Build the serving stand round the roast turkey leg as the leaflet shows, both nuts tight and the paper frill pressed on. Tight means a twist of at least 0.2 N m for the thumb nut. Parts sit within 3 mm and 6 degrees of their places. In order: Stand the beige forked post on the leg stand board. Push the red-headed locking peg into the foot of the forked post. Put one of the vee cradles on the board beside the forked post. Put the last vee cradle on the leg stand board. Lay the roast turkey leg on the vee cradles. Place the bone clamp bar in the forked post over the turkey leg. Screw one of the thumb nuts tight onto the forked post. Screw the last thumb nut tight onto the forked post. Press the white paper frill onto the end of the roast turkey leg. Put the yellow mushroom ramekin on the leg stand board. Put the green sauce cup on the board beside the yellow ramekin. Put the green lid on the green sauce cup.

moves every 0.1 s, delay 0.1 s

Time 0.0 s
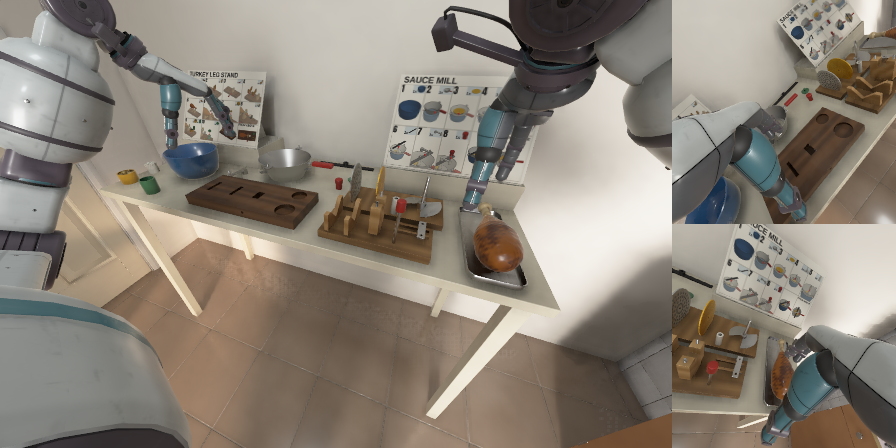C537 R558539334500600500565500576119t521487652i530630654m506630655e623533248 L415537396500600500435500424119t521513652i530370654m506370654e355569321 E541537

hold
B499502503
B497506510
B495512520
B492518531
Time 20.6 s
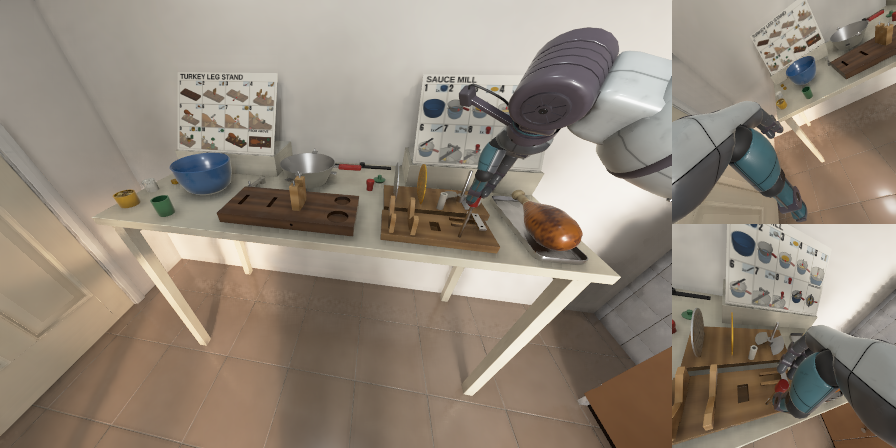C537 R577559362489599511571500571034t521531653i533585655m509585655e654533269 L326538301500600500500500400119t521514652i530370654m506370654e330569205 E500536

hold
hold
R500500500
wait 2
Rt500503500i500495500m500496500
Rt500505500i500494500m500495500
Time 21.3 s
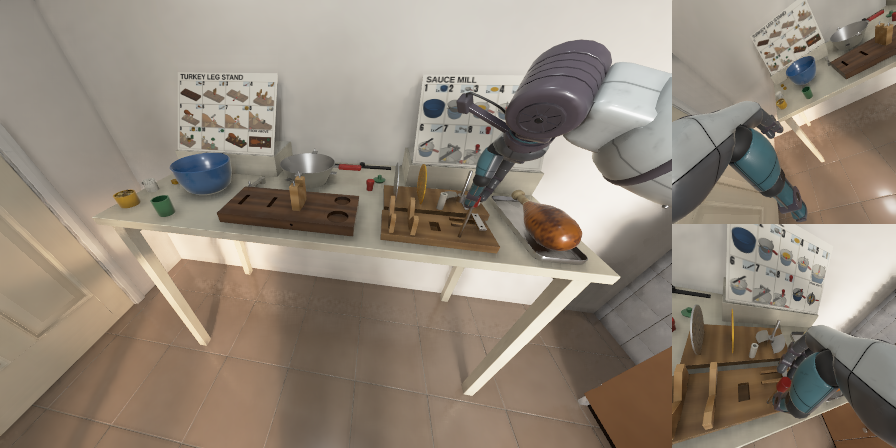C537 R577561362489599511570500571034t521531653i533585655m509585655e655534269 L326538301500600500500500400119t521514652i530370654m506370654e330569205 E500536

Ri500494500m500495500
Rt500504501i500494500m500495500
Rt500503501i500494500m500495500
Rt500504500i500494500m500495500
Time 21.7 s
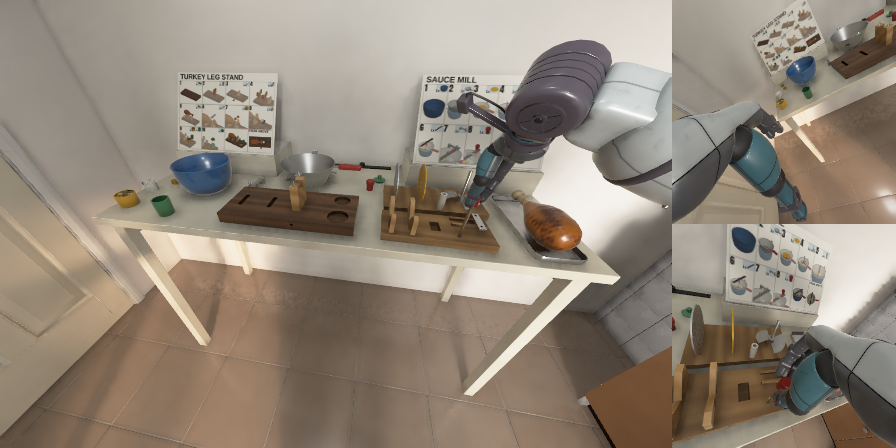C537 R577561362489599511570500571022t522535653i534577655m509579655e655534269 L326538301500600500500500400119t521514652i530370654m506370654e330569205 E500536

Rt500507500i500493500m500495500
Ri500493500m500495500
Rt499501499i500493499m500499499
Rt500509497i499496498m500496498
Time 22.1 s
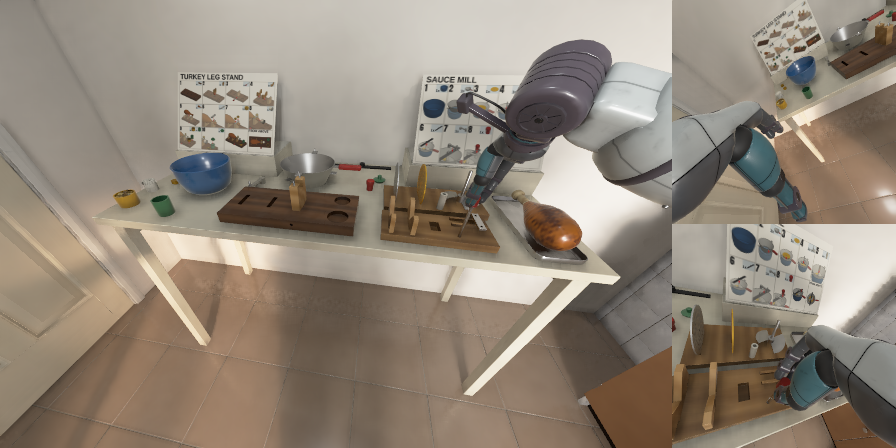C537 R577561362489599511570500571012t522539654i534570656m509574656e655534269 L326538301500600500500500400119t521514652i530370654m506370654e330569205 E500536

Rt501518494i498494497m500492496
Rt502519494
Rt502516495
R500497500
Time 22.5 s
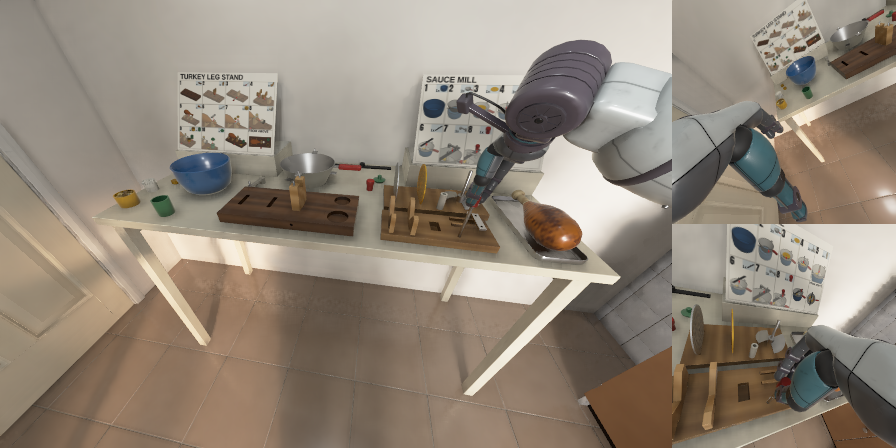C537 R577561362489599511571500571010t521541653i534568655m509574655e654534269 L326538301500600500500500400119t521514652i530370654m506370654e330569205 E500536

R500492500
R500480500
R499467500e498487504
R492456501501497498500t502516495i499493497m499491496e493480510
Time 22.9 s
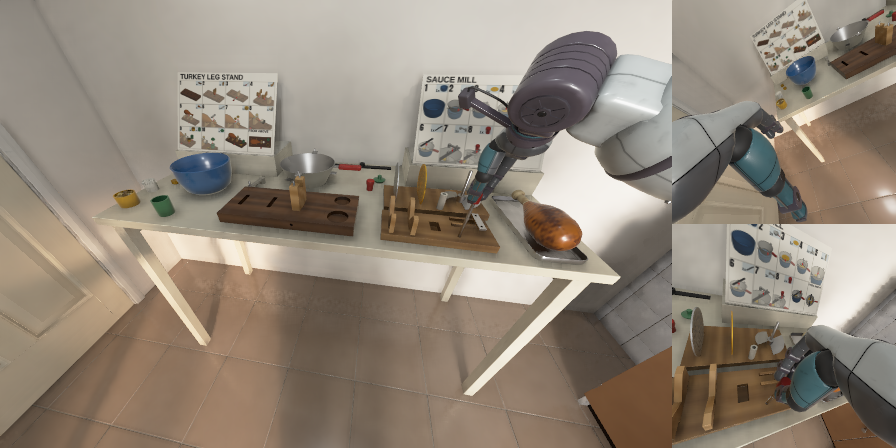C537 R577558362489599511571500571010t522541653i534568655m509574655e654533269 L326538301500600500500500400119t521514652i530370654m506370654e329569205 E500536

R480451502502494494500i499494497
R461460504505490489500i498493497
R444482506507486483500e469483540
R432501508509482479500t501518495m500490496e464486543
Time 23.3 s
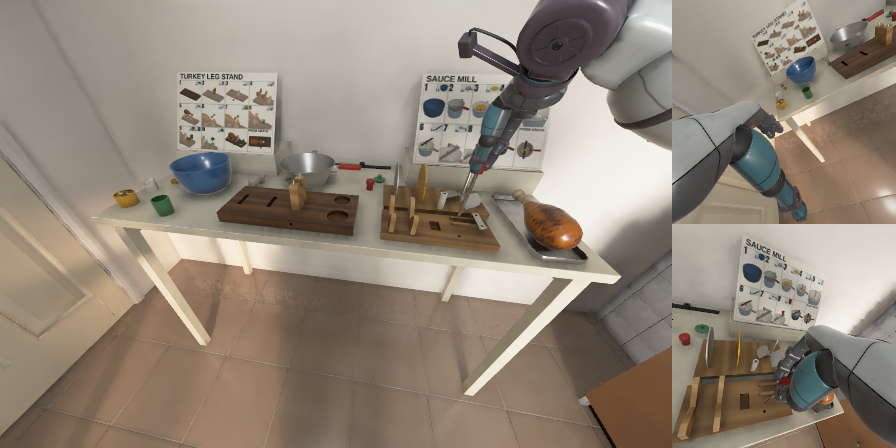C537 R570539363495599514565493576009t522542653i534568654m508574655e649525277 L326537301500600500500500400119t521514652i530370654m506370654e329569206 E500536

R428509509510481478500t501516496i499493498m500491496e460489544
R429512507510480479500e456491541
R430512507510480479500t501517494i498492497m500489495e456490540
R431512507510480479500t501520494i498491497m499488495e454489537
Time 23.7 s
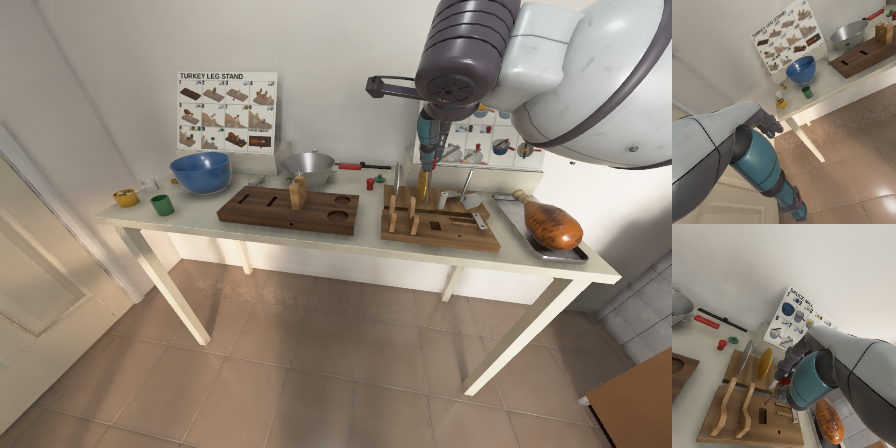C537 R544541366519594528538467586009t522542653i534568655m509574655e633520294 L326537301500600499500499400119t521514652i530370654m506370654e329569205 E500536

R430513506510481480500t502521493e451490535
R431513506510481480500m499488494e450488531
R432515505510480479500e451489527 Le500501501
R435516501510480479500e453490523 Le500500501
